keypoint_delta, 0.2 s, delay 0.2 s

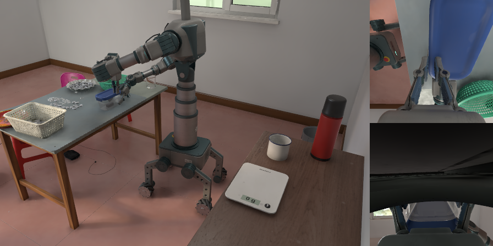R -469 820 1813, -44 42 -79, 87 0 -49, 77. L -439 730 1782, -1 100 1, -86 -1 50, 11. Base. Camera 1480, 1 47 88, 100 -2 0

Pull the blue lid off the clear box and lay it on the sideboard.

R502499503483502509516502491 L478450461509499495490499505 B500500500
